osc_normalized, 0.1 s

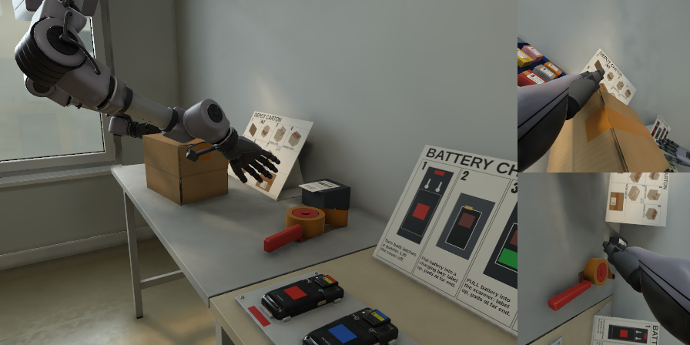R 313 -498 153, 25 -58 -77, 80 57 -17, 30, tips 56 104 74, 30 143 97, 5 154 102, -20 145 98, -44 122 85. L 362 166 201, 5 -99 -11, -100 -5 2, 29, tips 56 -104 74, 30 -143 97, 5 -154 102, -20 -145 97, -44 -122 85. Base. Camera -230 -1187 434, 59 76 -26, 79 -61 1

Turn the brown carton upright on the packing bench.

[-0.036, 0.091, -0.075, 0.149, 0.036, -0.072, 0.39, 0.000, 0.000, 0.000, 0.000, 0.000, 0.000, 0.000, 0.000, 0.000, 0.000, 0.000, 0.000, 0.000, 0.000, 0.000, -0.030, 0.007, -0.021, -0.012, 0.018, 0.005, 0.39, 0.000, 0.000, 0.000, 0.000, 0.000, 0.000, 0.000, 0.000, 0.000, 0.000, 0.000, 0.000, 0.000, 0.000, 0.000, 0.000, 0.000, 0.000]
